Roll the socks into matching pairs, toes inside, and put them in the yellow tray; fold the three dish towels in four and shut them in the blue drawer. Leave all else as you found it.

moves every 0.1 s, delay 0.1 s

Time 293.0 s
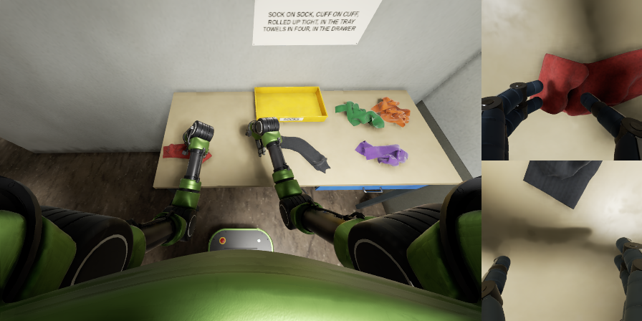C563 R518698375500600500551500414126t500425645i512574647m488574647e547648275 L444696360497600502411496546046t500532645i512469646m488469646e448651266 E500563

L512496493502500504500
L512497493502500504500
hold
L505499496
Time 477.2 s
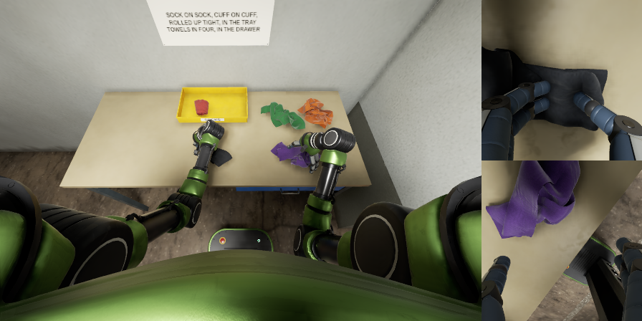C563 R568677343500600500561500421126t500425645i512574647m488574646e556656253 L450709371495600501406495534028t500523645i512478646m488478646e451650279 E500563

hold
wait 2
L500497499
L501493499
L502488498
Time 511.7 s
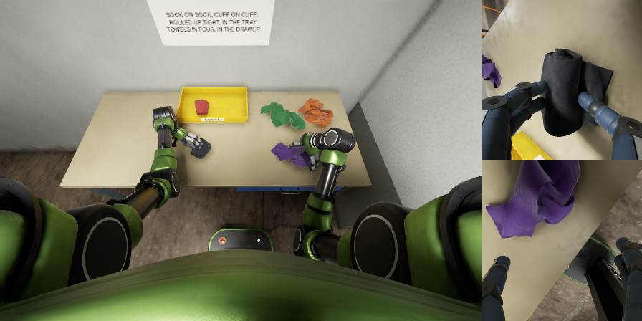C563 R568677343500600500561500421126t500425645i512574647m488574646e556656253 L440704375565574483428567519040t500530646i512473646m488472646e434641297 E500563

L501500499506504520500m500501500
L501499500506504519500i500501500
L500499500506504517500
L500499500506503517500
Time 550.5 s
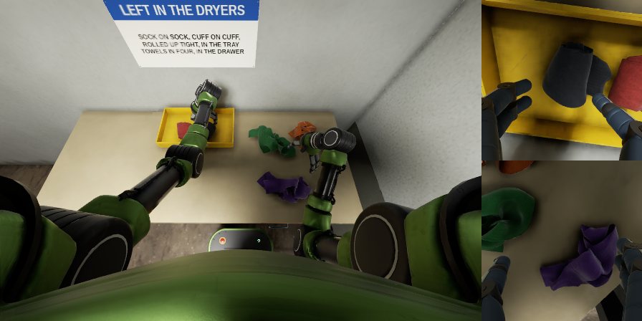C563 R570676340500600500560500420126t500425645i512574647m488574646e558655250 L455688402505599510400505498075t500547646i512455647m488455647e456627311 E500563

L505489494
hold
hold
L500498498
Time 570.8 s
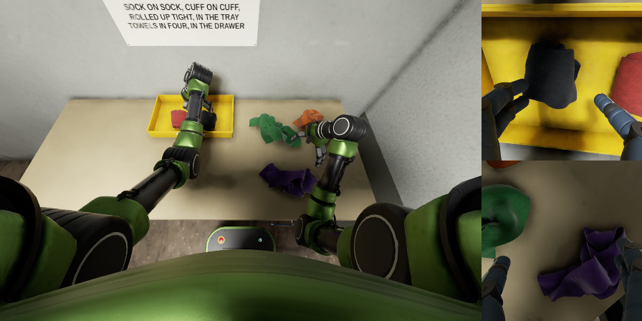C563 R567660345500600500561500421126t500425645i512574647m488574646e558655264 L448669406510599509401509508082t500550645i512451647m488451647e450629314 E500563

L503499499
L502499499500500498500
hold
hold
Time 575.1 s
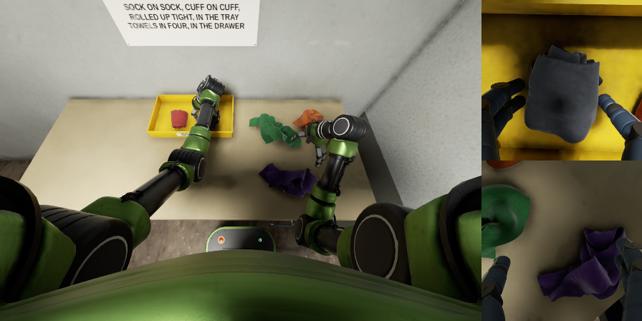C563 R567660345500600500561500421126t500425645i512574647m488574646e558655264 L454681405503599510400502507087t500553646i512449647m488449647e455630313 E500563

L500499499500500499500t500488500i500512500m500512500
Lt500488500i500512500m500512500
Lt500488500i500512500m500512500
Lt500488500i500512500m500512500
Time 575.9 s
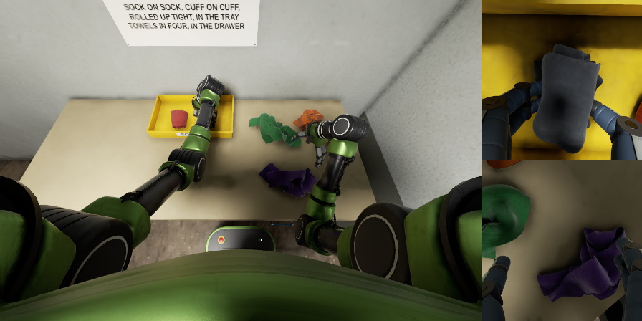C563 R567660345500600500561500421126t500425645i512574647m488574646e558655264 L454681405504599510400503507033t500525646i512475647m488475647e455630313 E500563

Lt500478491i500517494m500518494
Lt500477490i500518494m500519494
Lt500484493i500514495
Lt500487495i500512496m500512496
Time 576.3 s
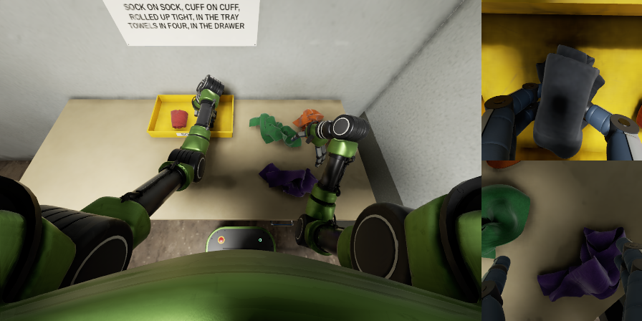C563 R567660345500600500561500421126t500425645i512574647m488574646e558655264 L454681405505599510400504507012t500513642i512484645m488484645e454630313 E500563

Lt500489496i500510497m500510497
L499500499500500499500t500491497i500509498m500509498
Lt500492497i500508498m500508498
Lt500493498i500507498m500507498
Lt500494499i500506499m500506499
L500499499t500496499i500504499m500505499
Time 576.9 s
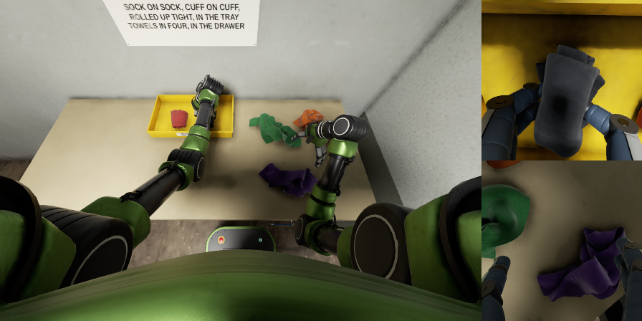C563 R567660345500600500561500421126t500425645i512574647m488574646e558655264 L454681405505599510400505507013t500514643i512484645m488484645e454630313 E500563

Lt500496499m500504499
Lt500498500i500503499m500503499
L500500499500501499500t500499501i500502500m500502500
Lt500500501i500501500m500501500
hold
Lt500499500i500501500
Lt500499500
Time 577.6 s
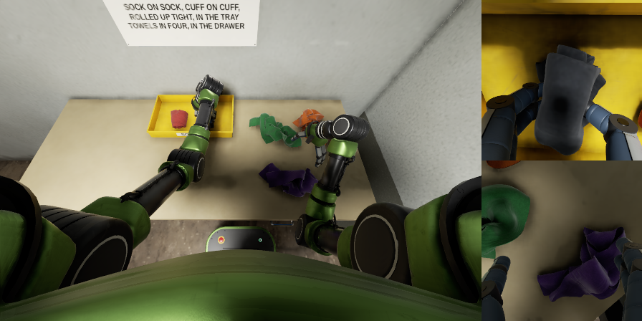C563 R567660345500600500561500421126t500425645i512574647m488574646e558655264 L455681405506599509400505508017t500517645i512483646m488482646e454630313 E500563

Lm500501500
Li500501500
L500499498500500499500t500499500
hold
hold
hold
hold
Lt500499500
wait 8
L499495499
L499490499
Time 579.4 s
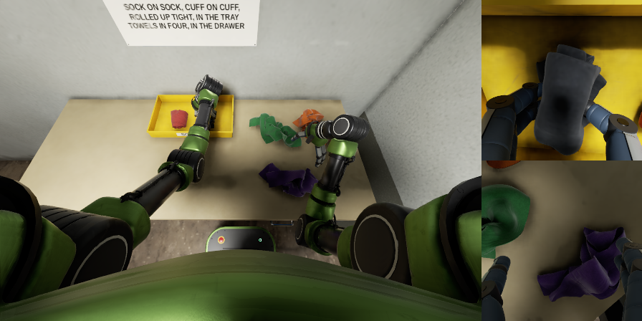C563 R567660345500600500561500421126t500425645i512574647m488574646e558655264 L455681405507599509401506508019t500518646i512482647m488482647e454630313 E500563

L499482499
L498476500
L497472499
L496471499
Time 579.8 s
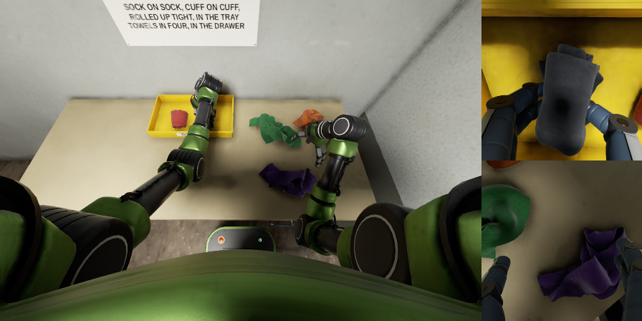C563 R567660345500600500561500421126t500425645i512574647m488574646e558655264 L455677405507599509401506508019t500518646i512482647m488482647e454630313 E500563

L495471499501499498500
L493472499502499497500
L490474500502498495500
L486475500503498494500
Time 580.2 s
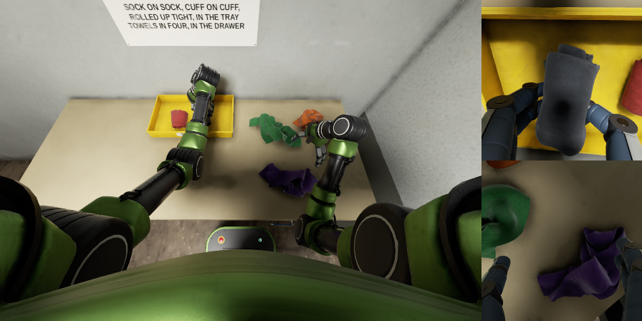C563 R567660345500600500561500421126t500425645i512574647m488574646e558655264 L453669405508599510401508507019t500518646i512482647m488482647e453629314 E500563

L482476501503497494500
L479477501504497493500
L475478502504497493500
L473479503504497493500
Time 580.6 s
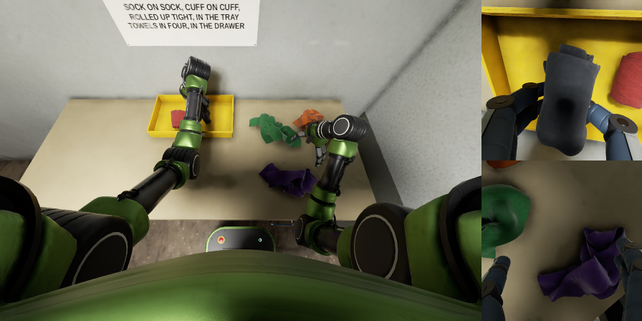C563 R567660345500600500561500421126t500425645i512574647m488574646e558655264 L449661405514598514401513505019t500518646i512482647m488482647e450629314 E500563

L471481503503498494500
L471484504503498494500
L474487503503498495500
L478490502502498496500
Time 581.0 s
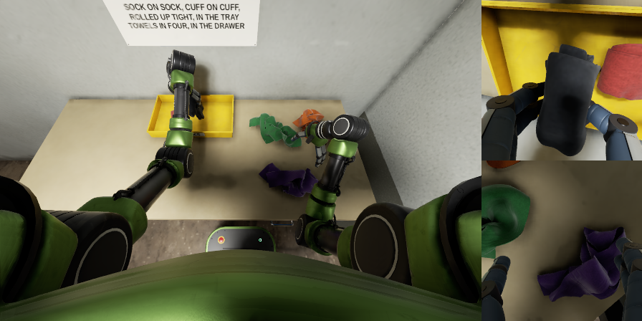C563 R567660345500600500561500421126t500425645i512574647m488574646e558655264 L440655407521596518402520503019t500518646i512482647m488482647e445629315 E500563

L486494501
L492496500
hold
L499499499
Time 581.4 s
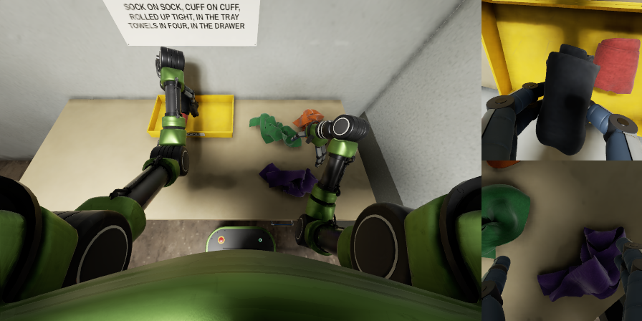C563 R567660345500600500561500421126t500425645i512574647m488574646e558655264 L435653408524595520403524502019t500518646i512482647m488482647e441628316 E500563

hold
hold
hold
hold
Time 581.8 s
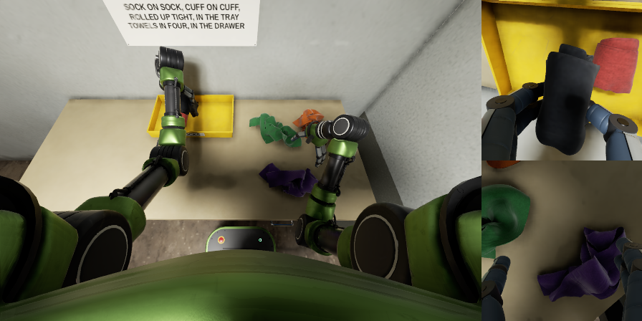C563 R567660345500600500561500421126t500425645i512574647m488574646e558655264 L435653408524595520403524502019t500518646i512482647m488482647e441628316 E500563

L501499499
hold
hold
hold
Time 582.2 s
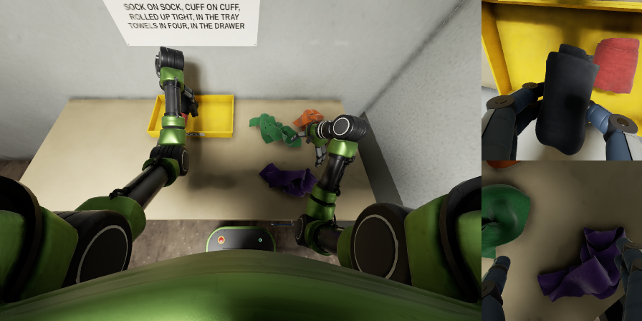C563 R567660345500600500561500421126t500425645i512574647m488574646e558655264 L435653408524595520403524502019t500518646i512482647m488482647e441628316 E500563

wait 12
L500501499501500503500
L501503499500499506500
L501507499500498511500
L502510500500497515500
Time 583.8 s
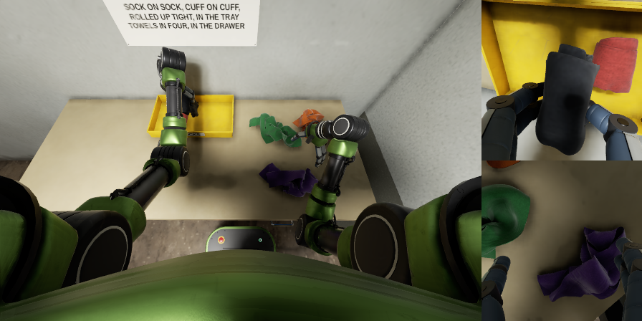C563 R567660345500600500561500421126t500425645i512574647m488574646e558655264 L435654408520596520402520501019t500518646i512482647m488482647e442628316 E500563

L503513500500496519500
L503514501500496521500
L504514501499495522500
L503514500499495522500
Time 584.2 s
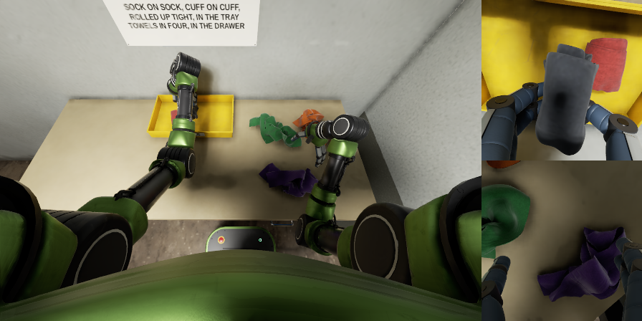C563 R567660345500600500561500421126t500425645i512574647m488574646e558655264 L435658408501598520400501497019t500518646i512482647m488482647e447629315 E500563

L503514500500496521500
L504515499500497520500
L506515499500498515500
L507515499500498511500
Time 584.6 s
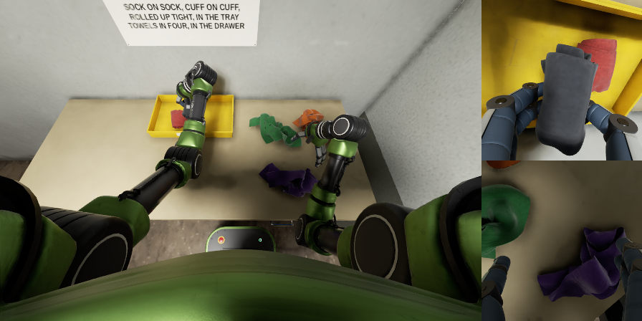C563 R567660345500600500561500421126t500425645i512574647m488574646e558655264 L436663408478596519402479493020t500518646i512482647m488482647e452628315 E500563

L510514499500498507500
L512515499500499505500
L515514499500499505500
L517514499500499504500
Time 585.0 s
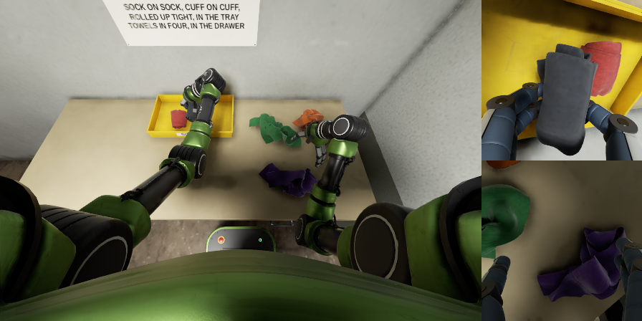C563 R567660345500600500561500421126t500425645i512574647m488574646e558655264 L439667408470594518405471491020t500518646i512482647m488482647e456628315 E500563

L517513499500499504500
L516513499
L516512499500500500500
L516512499500501498500
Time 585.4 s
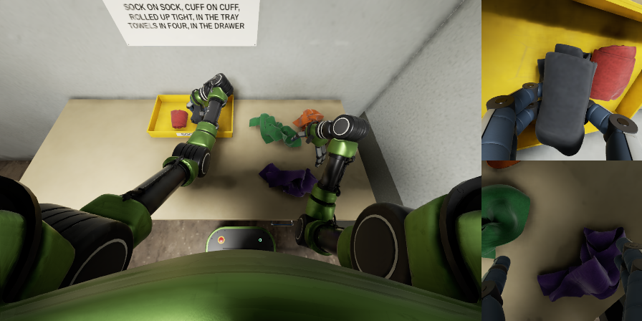C563 R567660345500600500561500421126t500425645i512574647m488574646e558655264 L444672408466592518406467490020t500518646i512482647m488482647e459626316 E500563

L517512498500501496500
L516511498500501495500
L516510498501501495500
L516510499501501495500
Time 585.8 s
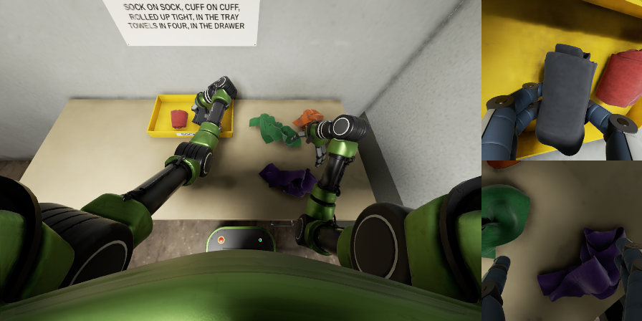C563 R567660345500600500561500421126t500425645i512574647m488574646e558655264 L449676408469594518405470491020t500518646i512482647m488482647e461625316 E500563

L515509499500501494500
L513508499500502492500
L511506499500502489500
L510506499501503486500
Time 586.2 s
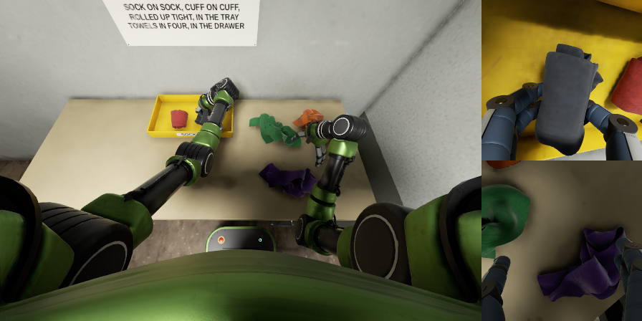C563 R567660345500600500561500421126t500425645i512574647m488574646e558655264 L454679408477596519403478493020t500518646i512482647m488482647e461626316 E500563

L509505499501503485500
L507505499501503485500
L505503499500503487500
L504502499500502489500
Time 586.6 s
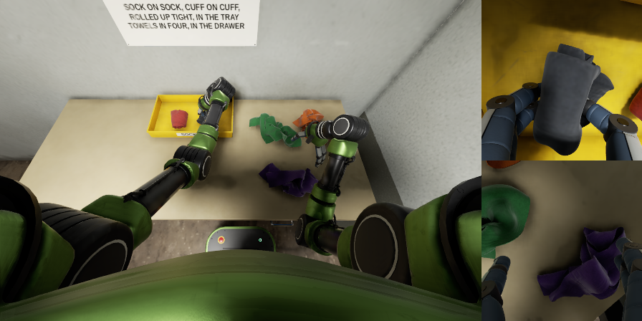C563 R567660345500600500561500421126t500425645i512574647m488574646e558655264 L457681408491598520400492495019t500518646i512482647m488482647e459628314 E500563

hold
hold
hold
hold
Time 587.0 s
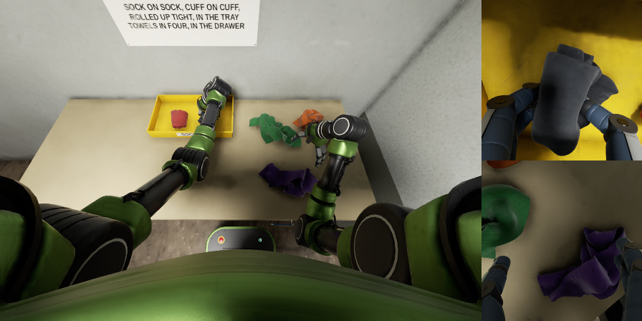C563 R567660345500600500561500421126t500425645i512574647m488574646e558655264 L458681408499598520400499497019t500518646i512482647m488482647e458629313 E500563

hold
L499499498500501498500t500502500i500498500m500499500
L498499498500501496500t500514501i500486501m500486501
L497498499501501494500t500528500i500474500m500474500
L497498499501501494500t500530499i500473500m500471499
L497498499501501494500i500479499m500479499
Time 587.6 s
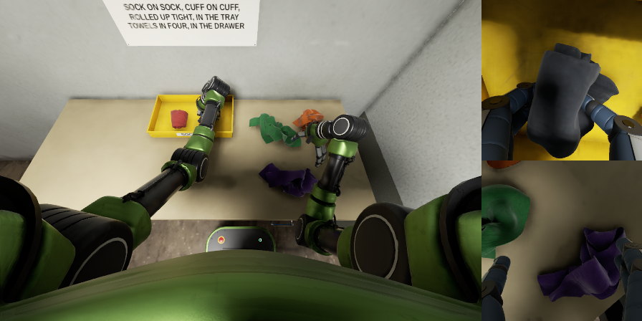C563 R567660345500600500561500421126t500425645i512574647m488574646e558655264 L458681408502598520400503498042t500530647i512471648m488471648e457630313 E500563

L497498499500501494500i500488499
L496498499500501493500
L496498499500502493500
L496498499500502493500
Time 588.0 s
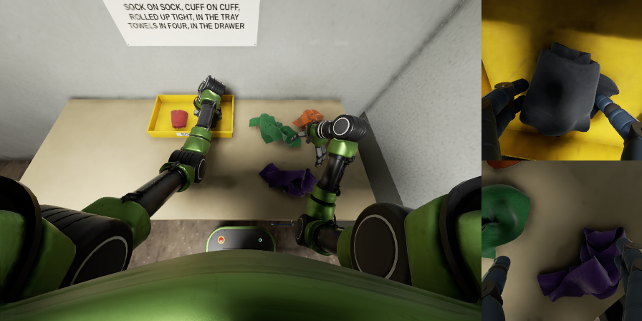C563 R567660345500600500561500421126t500425645i512574647m488574646e558655264 L457681408509598520400509499083t500551645i512451647m488450647e455630312 E500563

L497498499500502493500
L497498499500501494500
L497498499501501494500
L497498499501501494500
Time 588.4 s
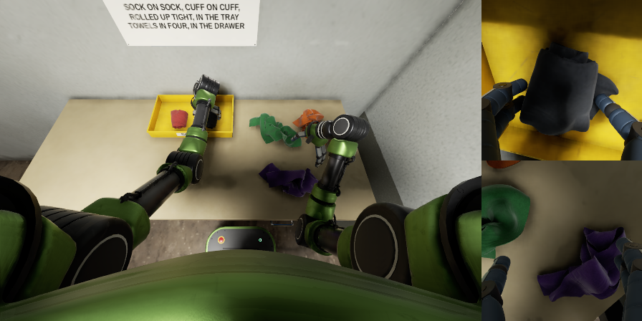C563 R567660345500600500561500421126t500425645i512574647m488574646e558655264 L457680408516597520401516501084t500551645i512450647m488450647e452631312 E500563

L497498499501501494500
L497498499500501495500
L497498499
hold
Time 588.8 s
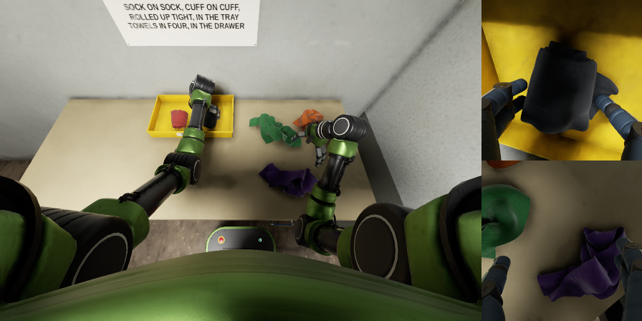C563 R567660345500600500561500421126t500425645i512574647m488574646e558655264 L456680408522595520403522502084t500551645i512450647m488450647e451632311 E500563

L499497499
hold
hold
L500498499
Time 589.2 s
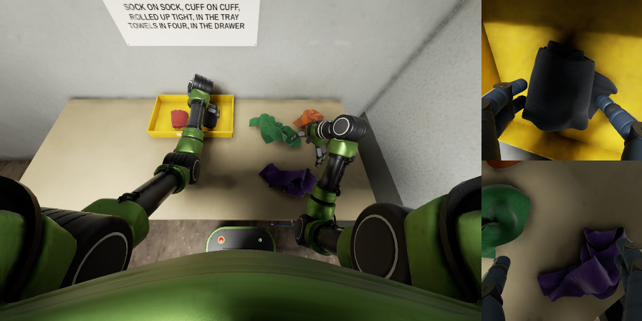C563 R567660345500600500561500421126t500425645i512574647m488574646e558655264 L456679408524595520403524502084t500551645i512450647m488450647e450632311 E500563

L500498499
hold
L499498499
L499497499
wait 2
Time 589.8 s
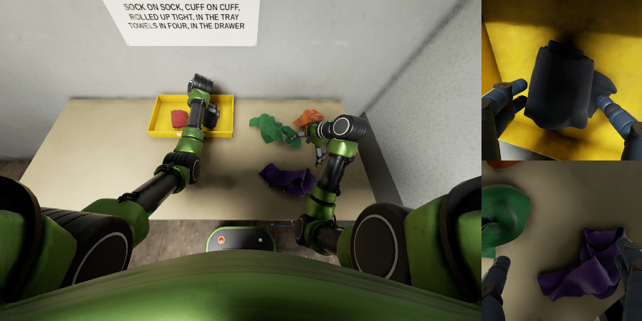C563 R567660345500600500561500421126t500425645i512574647m488574646e558655264 L456679408523595520403524502084t500551645i512450647m488450647e450632311 E500563

L500498499
hold
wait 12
R500497499 L500497499
R500492499e500492501 L500491499e500491501
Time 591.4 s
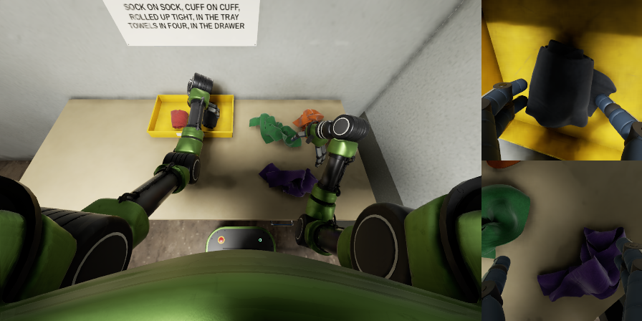C563 R567660345500600500561500421126t500425645i512574647m488574646e558655264 L456678408523595520403524502084t500551645i512450647m488450647e450632311 E500563

R500483499e500484501 L500483499e500483501
R500474499e500476502 L499474499e500474502
R500467499e501472504 L499467498e500470502
R499465499e501470504 L499465498e500469502
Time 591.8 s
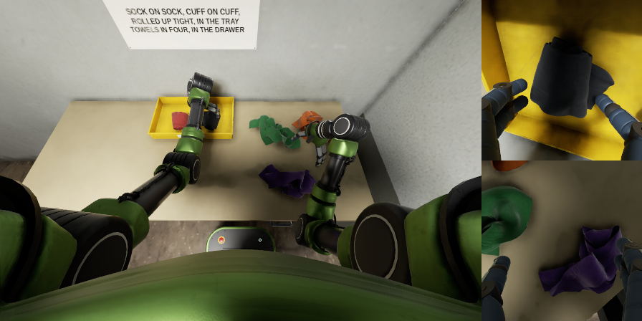C563 R570659336500600500561500420126t500425645i512574647m488574646e561655255 L459677400524595520403524503084t500551645i512450647m488450647e453632303 E500563

R499467499e501470503 L500467499e500469502
R499469499e500471502 L500469499e500469502
R500470499e500471502 L500470499e500469502
R500471499e500471501 L500470499e500469502
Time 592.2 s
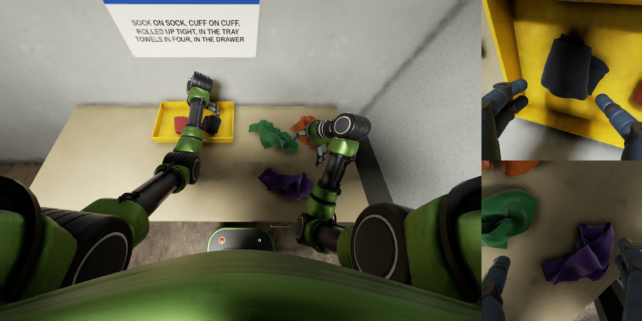C563 R571656343500600500561500420126t500425645i512574647m488574646e562654262 L460675406524595520403524502084t500551645i512450647m488450647e454631309 E500563

R500471499e500471501 L500471499e500469502
R500471499e500471501 L499471499e500470502
R500471499e500471501 L499471499e500470501
R500474499e500471499 L499474499e500470501
